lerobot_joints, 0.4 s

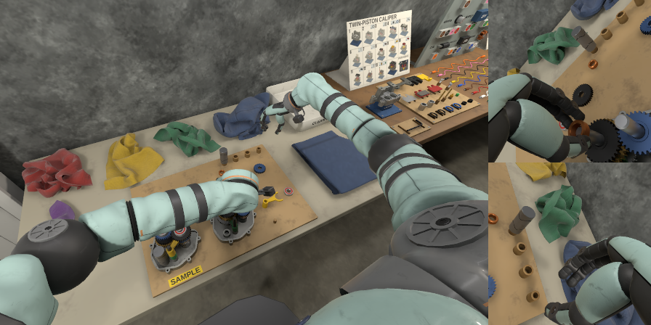R joints 38 53 -21 59 100 -71 -21, 565 -430 161, 0 0 -100, 85 53 0, 28, tips 13 19 104, 20 60 105, 6 60 105. L joints 75 -8 -87 67 62 -95 127, 409 -183 123, 0 0 -100, -100 2 0, 16, tips 12 -24 104, 21 -51 106, 5 -54 105. Torso joints 359. Base. Camera 78 -43 688, 57 -33 -75, -49 -87 1
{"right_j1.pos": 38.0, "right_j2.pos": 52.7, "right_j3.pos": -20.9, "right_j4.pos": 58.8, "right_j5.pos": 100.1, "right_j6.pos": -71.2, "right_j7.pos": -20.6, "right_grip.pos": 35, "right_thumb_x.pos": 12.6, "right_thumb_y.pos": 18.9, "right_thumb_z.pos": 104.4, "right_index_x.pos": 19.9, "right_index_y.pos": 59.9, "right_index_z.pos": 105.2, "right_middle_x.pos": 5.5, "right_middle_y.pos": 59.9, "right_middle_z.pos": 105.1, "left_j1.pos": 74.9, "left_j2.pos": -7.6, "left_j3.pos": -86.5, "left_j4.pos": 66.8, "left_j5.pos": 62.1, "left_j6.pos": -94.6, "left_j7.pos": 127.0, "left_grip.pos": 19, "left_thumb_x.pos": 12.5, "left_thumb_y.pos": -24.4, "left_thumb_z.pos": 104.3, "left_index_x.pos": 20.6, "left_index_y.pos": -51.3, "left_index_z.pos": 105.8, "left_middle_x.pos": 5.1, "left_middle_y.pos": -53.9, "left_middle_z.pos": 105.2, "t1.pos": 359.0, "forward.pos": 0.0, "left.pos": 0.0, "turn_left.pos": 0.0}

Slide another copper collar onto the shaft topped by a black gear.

{"right_j1.pos": 38.0, "right_j2.pos": 52.7, "right_j3.pos": -20.9, "right_j4.pos": 58.8, "right_j5.pos": 100.1, "right_j6.pos": -71.2, "right_j7.pos": -20.6, "right_grip.pos": 36, "right_thumb_x.pos": 12.7, "right_thumb_y.pos": 18.6, "right_thumb_z.pos": 104.4, "right_index_x.pos": 19.9, "right_index_y.pos": 59.4, "right_index_z.pos": 105.2, "right_middle_x.pos": 5.5, "right_middle_y.pos": 59.5, "right_middle_z.pos": 105.1, "left_j1.pos": 71.9, "left_j2.pos": -10.0, "left_j3.pos": -89.2, "left_j4.pos": 61.1, "left_j5.pos": 57.9, "left_j6.pos": -89.1, "left_j7.pos": 125.0, "left_grip.pos": 1, "left_thumb_x.pos": 14.3, "left_thumb_y.pos": -35.5, "left_thumb_z.pos": 101.4, "left_index_x.pos": 18.6, "left_index_y.pos": -44.3, "left_index_z.pos": 103.6, "left_middle_x.pos": 4.7, "left_middle_y.pos": -49.2, "left_middle_z.pos": 103.7, "t1.pos": 359.0, "forward.pos": 0.2, "left.pos": -0.1, "turn_left.pos": 0.0}
